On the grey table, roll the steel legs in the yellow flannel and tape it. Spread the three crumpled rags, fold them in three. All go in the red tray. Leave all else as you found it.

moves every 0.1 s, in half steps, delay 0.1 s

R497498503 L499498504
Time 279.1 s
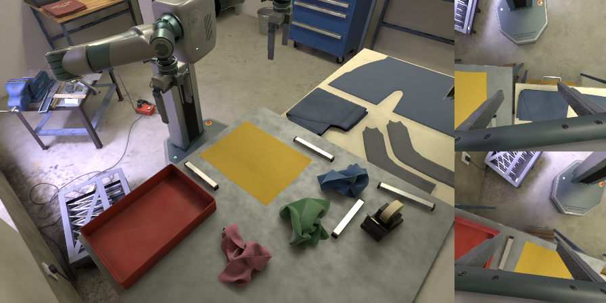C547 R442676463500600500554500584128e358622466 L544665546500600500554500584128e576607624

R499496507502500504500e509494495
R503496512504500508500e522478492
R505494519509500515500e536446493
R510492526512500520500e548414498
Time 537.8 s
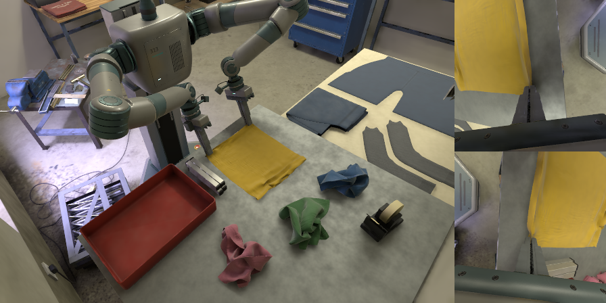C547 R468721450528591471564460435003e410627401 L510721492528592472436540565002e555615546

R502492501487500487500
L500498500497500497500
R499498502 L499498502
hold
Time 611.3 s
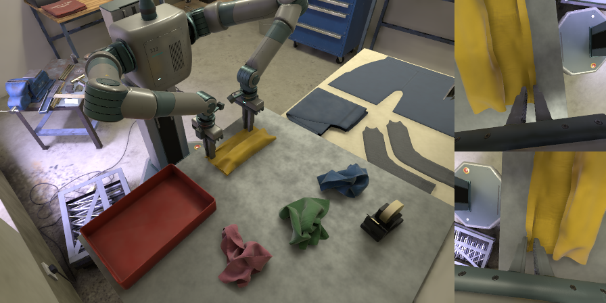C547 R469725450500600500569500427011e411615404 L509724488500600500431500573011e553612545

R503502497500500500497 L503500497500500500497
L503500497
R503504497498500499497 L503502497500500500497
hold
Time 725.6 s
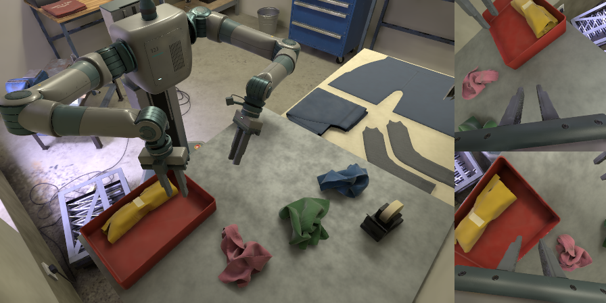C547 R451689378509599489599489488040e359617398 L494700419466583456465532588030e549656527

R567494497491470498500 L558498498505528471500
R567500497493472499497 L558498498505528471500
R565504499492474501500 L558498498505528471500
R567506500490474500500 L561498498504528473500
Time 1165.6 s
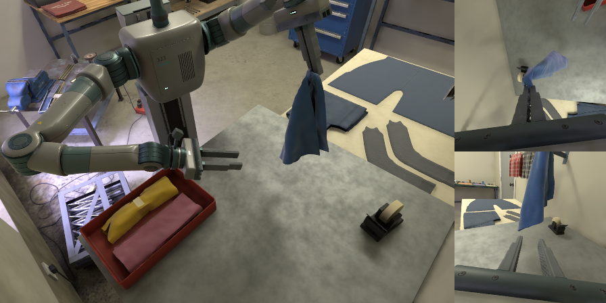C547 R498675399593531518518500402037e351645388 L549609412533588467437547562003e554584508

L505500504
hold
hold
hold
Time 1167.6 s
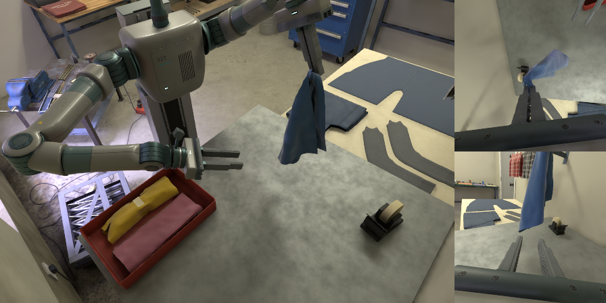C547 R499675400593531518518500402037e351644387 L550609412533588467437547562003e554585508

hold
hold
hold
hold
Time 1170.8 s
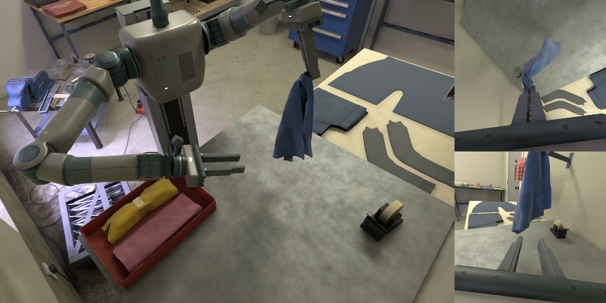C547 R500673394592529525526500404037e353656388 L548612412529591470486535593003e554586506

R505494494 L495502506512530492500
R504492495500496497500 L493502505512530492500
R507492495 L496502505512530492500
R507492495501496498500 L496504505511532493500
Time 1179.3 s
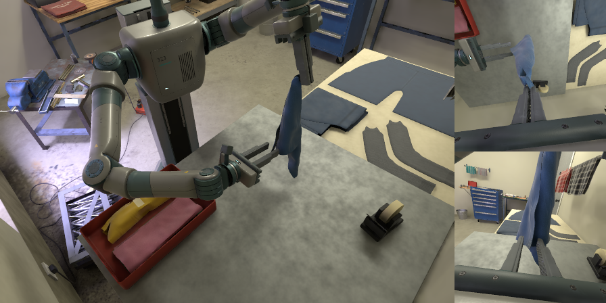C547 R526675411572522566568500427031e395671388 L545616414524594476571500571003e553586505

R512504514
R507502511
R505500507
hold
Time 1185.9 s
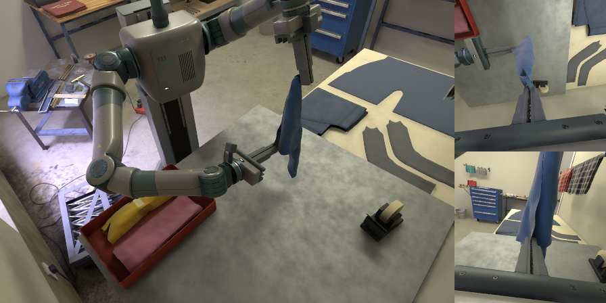C547 R528676413572522566568500427002e397672388 L545616414524594476571500571003e553586505

hold
hold
hold
hold
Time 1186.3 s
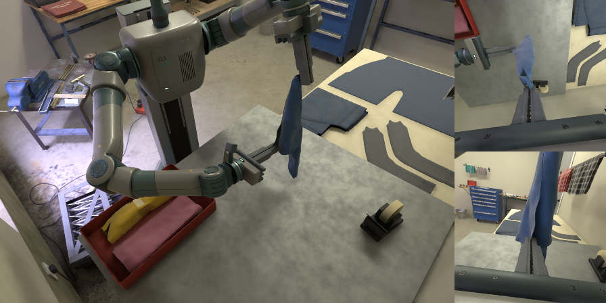C547 R528676413572522566568500427002e397672388 L545616414524594476571500571003e553586505

hold
R497498500
hold
hold
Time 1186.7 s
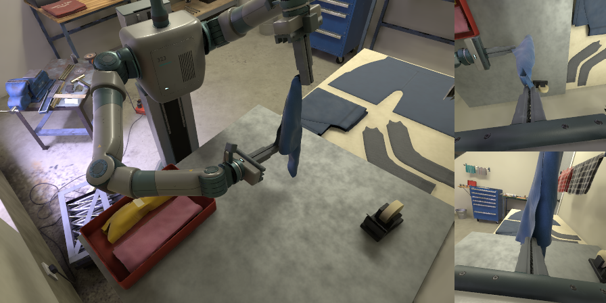C547 R528676413572522566568500427002e397672388 L545616414524594476571500571003e553586505

hold
hold
hold
hold
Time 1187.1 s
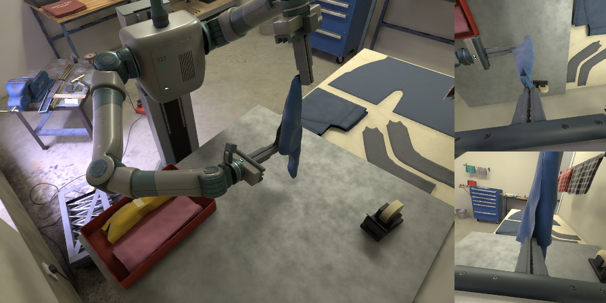C547 R528676413572522566568500427002e397672388 L545616414524594476571500571003e553586505

hold
R496494499497502503500 L501496506498498499500
R494492495495502503500 L502496507497494500500
R490488490491502505500 L505494509495488503500
R490488487487502507500 L507494511493484505500
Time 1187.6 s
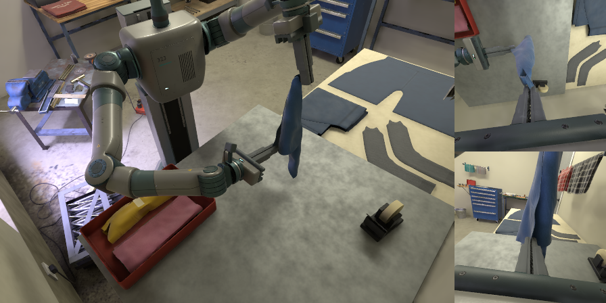C547 R527676412572524565567500426002e396671388 L545616414524594475570500571003e553586505

R488484483485502509500 L507494511493482505500
R488484483484502510500 L508496512493480505500
R488484480484504510500 L508496512492480504500
R488484480482504509500 L508496512492480504500
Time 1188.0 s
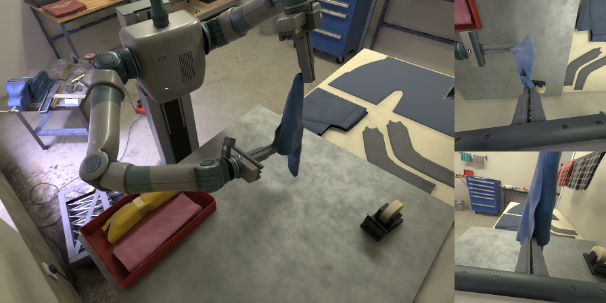C547 R526674410571532563567497425002e395664386 L546616415524594474563505578003e554586507

R486484479484504507500 L508494512491480505500
R487482482484502507500 L508496512492480507500
R487482482485502509500 L510496510492480507500
R488480480484502510500 L510498510493480505500
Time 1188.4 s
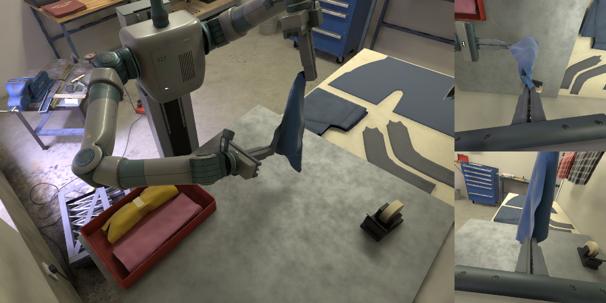C547 R524672406571541558565494424002e394657385 L548615417525593473553511584003e556586509

R488482477484504510500 L510498510493478505500
R486480476484504510500 L510498510492478507500
R488478477482504509500 L510500510492478507500
R488478477481502511500e503448500 L510500510492476507500
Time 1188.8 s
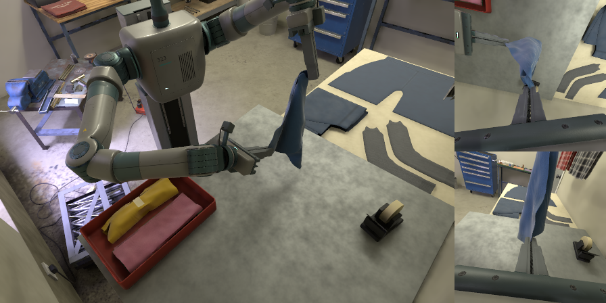C547 R521668402569551552564491424002e393648384 L550615418525593472540516590003e558586512

R488478477481502511500 L511502509492476507500
R488476477481504511500 L511502509494476508500
R486478476481504511500 L511504509492476509500
R489476476481504511500 L511506509492476509500
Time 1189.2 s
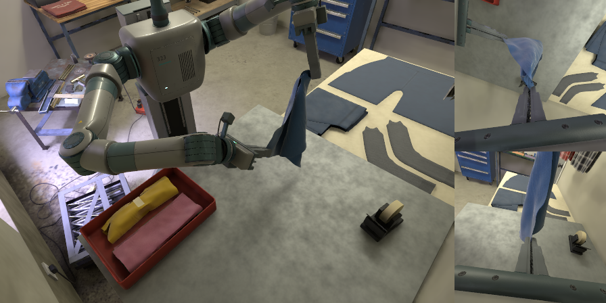C547 R520665398566559546564487424002e393641384 L552616419525593472529521593003e559586513

R487476474481504511500 L509506508491476508500
R489474476481504511500 L511506506492476507500
R489474476481504511500 L511508506494476508500
R489474476481504511500 L509508505494476508500
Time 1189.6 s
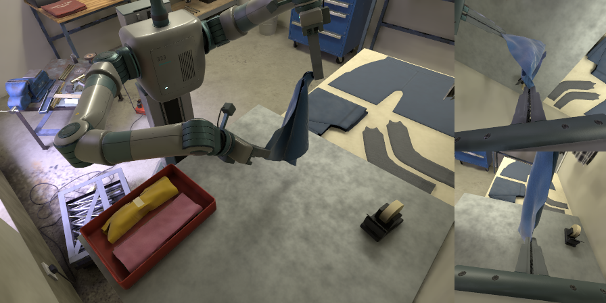C547 R518661393563568537563483424002e393631385 L554617420524593471513527596003e561587515

R488474477483504512500 L508510506494476508500
R489474478483504512500 L508510506494478508500e502506507
R489472478481502511500 L508510506494478508500
R491474480481502511500 L508510506494478508500
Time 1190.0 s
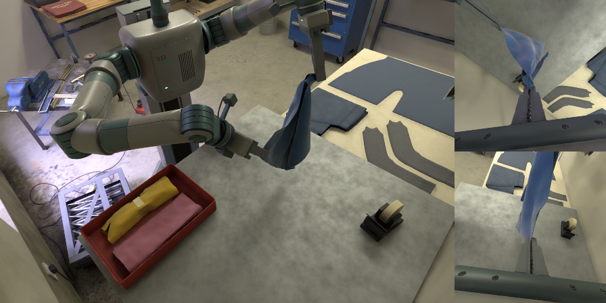C547 R516658389560575530563480425002e394626386 L556619420524593471500530595003e562588516

R491474480481504511500 L505510504491478508500
R491474480482504509500 L505512504492478507500
R491476480482504509500e516458513 L506514502494478508500
R492474478482504509500 L506516502494478508500
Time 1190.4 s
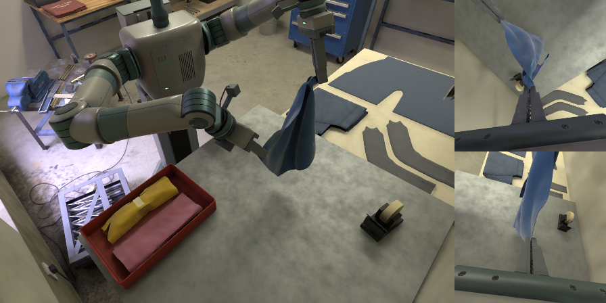C547 R515654386555581521563476426002e396620387 L557621421524592470487534593003e563589517

R492474481481504511500 L504516501494478508500
R492476481483504512500 L503516503494478508500
R494474482481502511500 L503516503494478508500
R494476482484504510500 L503516503494478508500
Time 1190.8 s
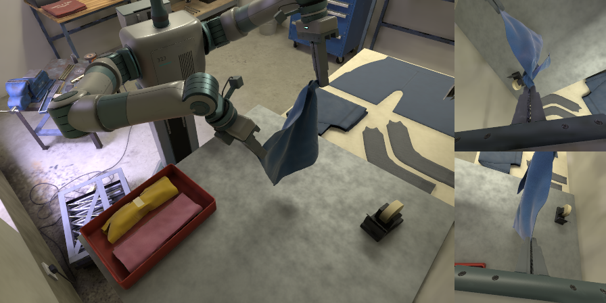C547 R514650382550586511563472427002e398612390 L558624421523593470473536590003e564590518

R495476483482504509500 L503518500494478508500
R497476485482504509500 L503518500494478508500
R497476485482502509500 L501520498494480508500
R497476485482502509500 L501520498494480508500
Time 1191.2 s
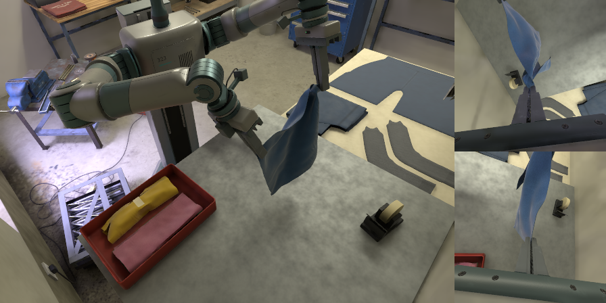C547 R513646379545589502563469429002e401607392 L559627420523593470460537584003e565592519

R497476485482504509500 L503522497494480508500
R497476485482504509500 L503522497494480508500
R498478486484504510500 L501524498495480506500
R500476487483504512500 L500522497495480506500
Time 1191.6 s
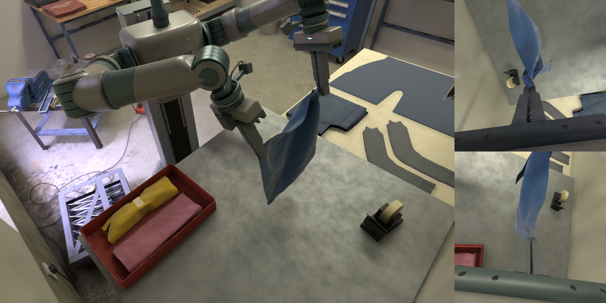C547 R513643376540591493564466431002e404602395 L560631420522593469449538578003e566594519

R501476486481504511500 L500524497495480506500
R500478487482504509500 L501522496494480508500
R500480487485502509500 L503520497495484506500
R499484492489502507500 L500514497496488505500
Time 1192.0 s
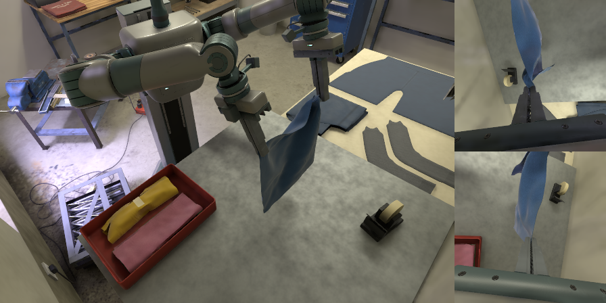C547 R513639373534592483565464433002e408597398 L560635419522593469439537570003e567596519

L498508499
L497502500497496500500
R497498500498500499500
hold
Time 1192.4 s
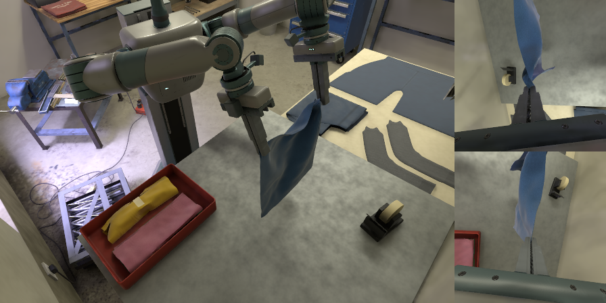C547 R513637372531593478565463434002e410595400 L560637418522593469435537566003e568597519

L499498502500500500500
L499498502
hold
hold
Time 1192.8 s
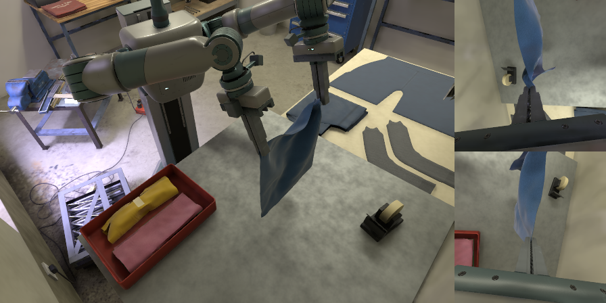C547 R513637372531592478565462434002e410595400 L560637418522592469435538566003e568597519

L494496501
hold
hold
L497498500
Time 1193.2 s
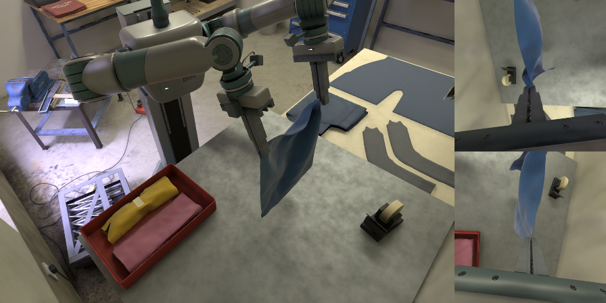C547 R513637372531592478565462434002e410595400 L560637418522592469435538566003e568597519

hold
hold
hold
hold
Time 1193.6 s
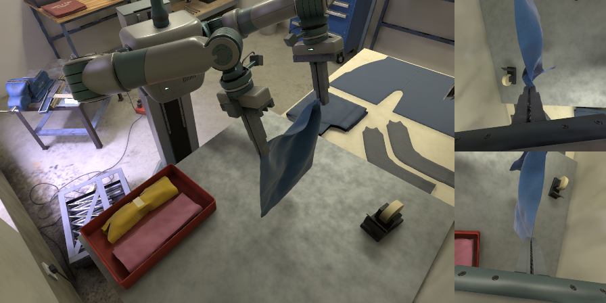C547 R513637372531592478565462434002e410595400 L560637418522592469435538566003e568597518

hold
L497498503501504498500
L497498503503510497500
R496498499 L497498503505518494500
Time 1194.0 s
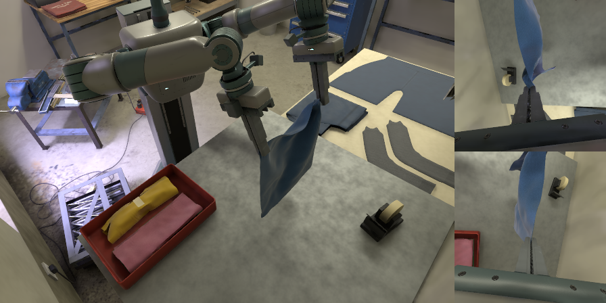C547 R513637372531592478565462434002e410595400 L560637418522593469436538567003e568597518

L499498504506524492500
L500498503506530489500
R496498499 L500498503506530489500
R496498499 L500498503506532489500
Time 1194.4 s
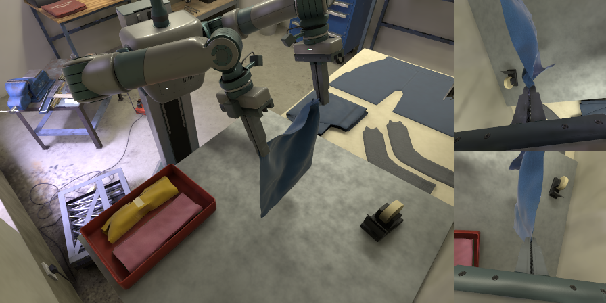C547 R513637372531592478565462434002e410596400 L560637418522593469448538576003e568598519

L499498504508530491500
R493498499 L501498506509532489500
L499498504509532489500e498498499
R494496498 L499498504507532488500
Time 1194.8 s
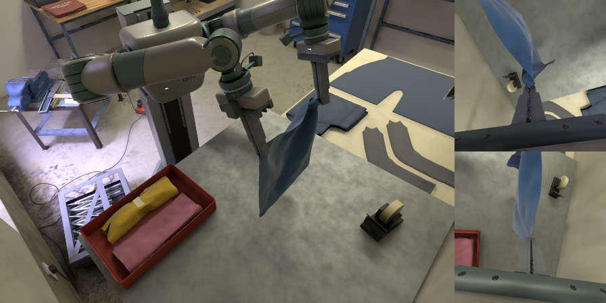C547 R513637371531592478565462434002e410596400 L561638419522593469465537586003e569598519

R496496499 L499498504506532489500
R496498499 L501498506506530489500
L502498504508530491500
R496498499 L500498503508530491500
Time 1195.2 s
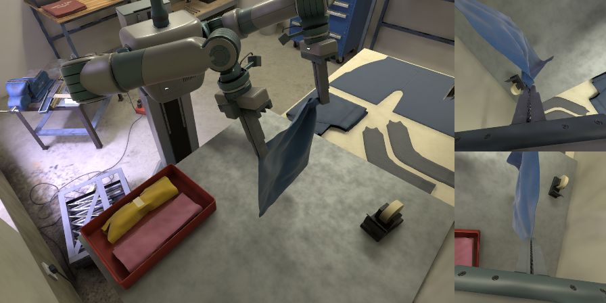C547 R512637371531592478565462434002e409596399 L561638419522592468483535592003e569598520

L500498503508530491500
R494498498 L499498504508526491500
L499498504506522492500
hold
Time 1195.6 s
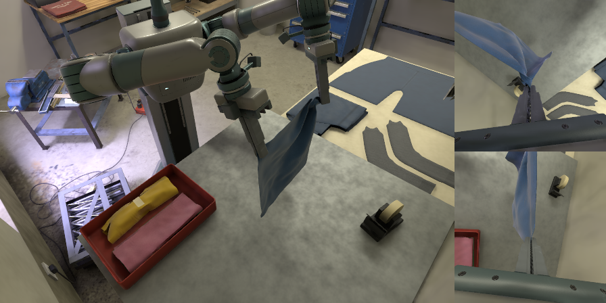C547 R512637370531592478565462434002e409596399 L562638420521593469502531595003e569598520

hold
hold
hold
hold
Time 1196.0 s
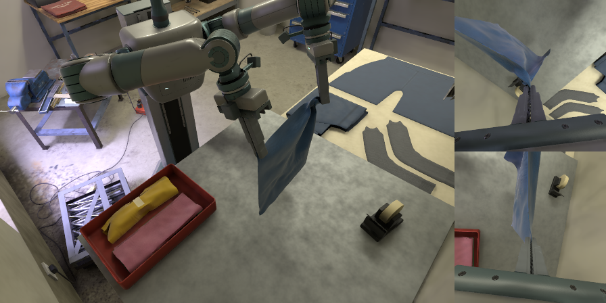C547 R512637370531592478565462434002e409596399 L562638420521593469505531595003e569598520

hold
hold
hold
hold
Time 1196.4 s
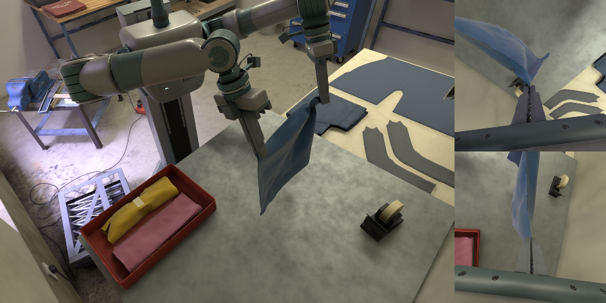C547 R512637370531592478565462434002e409596399 L562638420521593469505531595003e569598520

hold
hold
hold
hold
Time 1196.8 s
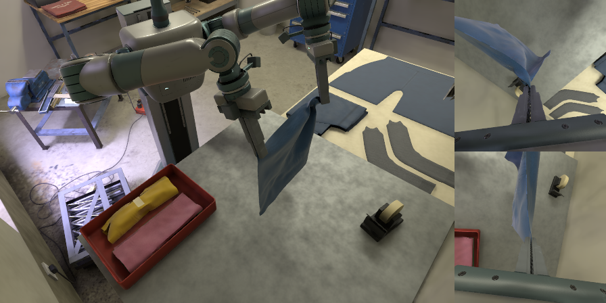C547 R512637370531592478565462434002e409596399 L562638420521593469505531595003e569598520

hold
hold
hold
hold
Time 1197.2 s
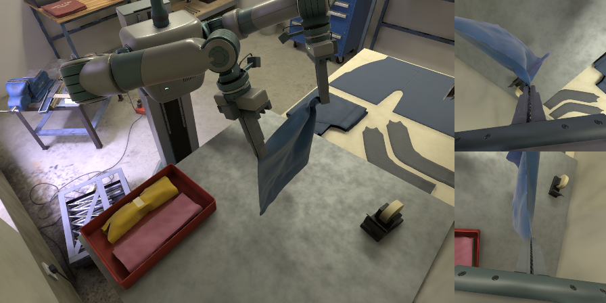C547 R512637370531592478565462434002e409596399 L562638420521593469504531595003e569598520

hold
hold
R491498508502500501500 L491498508500502500500
R482500516 L483500517502504501500
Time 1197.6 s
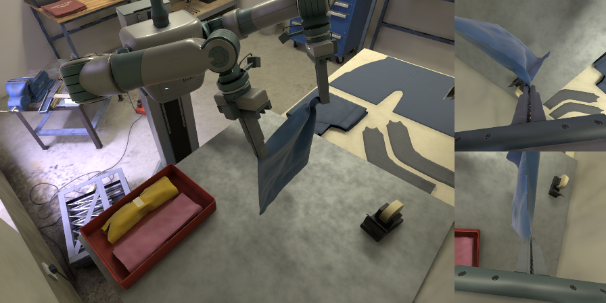C547 R512637370531593479565463434002e409596399 L561638420521593469505531595003e569598520

R470500527503500505500 L472500529504508501500
R463502537503500505500 L464502538506510502500
R458504543505500507500 L458502543507510503500
R455506543507500508500 L457504545509510505500
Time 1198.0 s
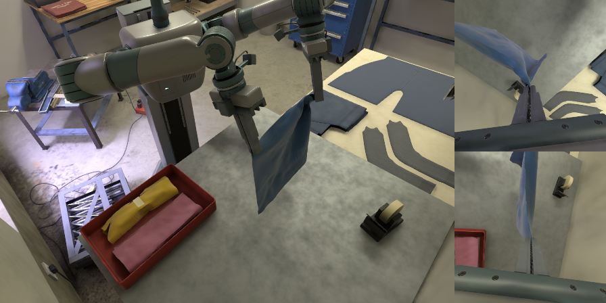C547 R508638375529594480566465434002e406595399 L557638424520593470508529595003e570598522

R455506543508500506500 L457504545509510505500
R455506543508498506500 L457506545509510505500
R454508545507498508500e474494497 L455506546509510505500e503496515
R452508546507500508500 L454506548509510505500
